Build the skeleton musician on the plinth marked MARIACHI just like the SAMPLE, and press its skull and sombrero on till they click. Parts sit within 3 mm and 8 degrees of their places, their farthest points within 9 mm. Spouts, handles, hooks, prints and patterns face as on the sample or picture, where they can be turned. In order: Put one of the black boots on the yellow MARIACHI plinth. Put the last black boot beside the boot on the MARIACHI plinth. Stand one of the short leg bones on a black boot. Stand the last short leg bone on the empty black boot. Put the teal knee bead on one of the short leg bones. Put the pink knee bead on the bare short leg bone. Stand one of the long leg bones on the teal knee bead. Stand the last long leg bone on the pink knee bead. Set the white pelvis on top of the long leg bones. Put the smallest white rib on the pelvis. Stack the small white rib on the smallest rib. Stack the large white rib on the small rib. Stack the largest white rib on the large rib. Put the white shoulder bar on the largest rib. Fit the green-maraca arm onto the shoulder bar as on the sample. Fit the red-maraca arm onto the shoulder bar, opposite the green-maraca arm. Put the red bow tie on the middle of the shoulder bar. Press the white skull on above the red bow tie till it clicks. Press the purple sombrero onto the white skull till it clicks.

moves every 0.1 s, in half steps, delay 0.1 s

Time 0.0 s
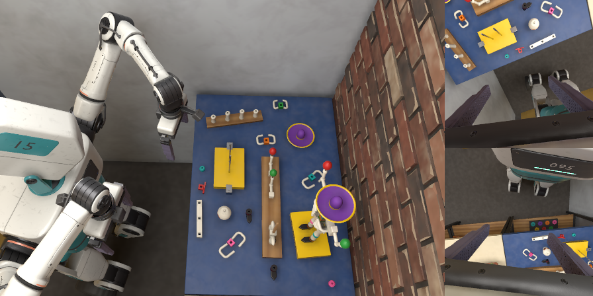C564 R434770323500600500526500596128e393716261 L469782398500600500474500404128e427725459

hold
B500500494
B500500480
L500500498 B500500463
B500500449
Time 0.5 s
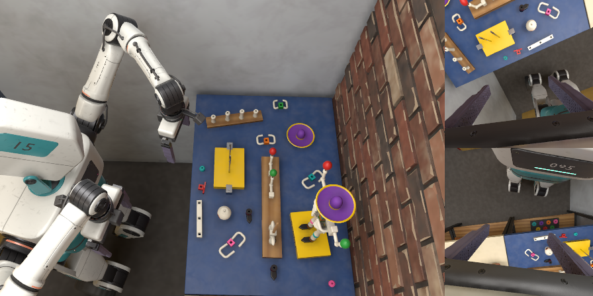C564 R432770320500600500530500595128e391716261 L471782394500600499470500405128e429725458

R500500498 B500500441
L500500498 B500500441
B500500449
B500500463
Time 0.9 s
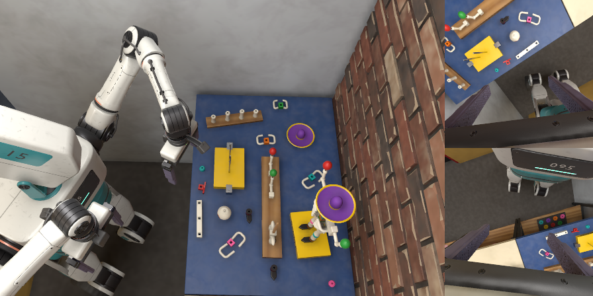C564 R425770309500600500546500589128e374716258 L475782375500600500454500411128e445725445

L500500502 B500500482
L500500504
hold
hold
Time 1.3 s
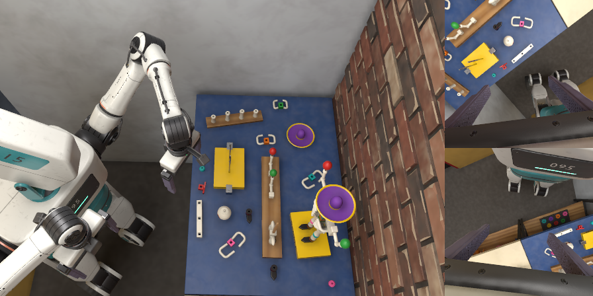C564 R422770307500600500550500586128e367716258 L476782370500600500450500414128e451725440

R500500500 L500500500
hold
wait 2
L500500502
L502498506500498500500
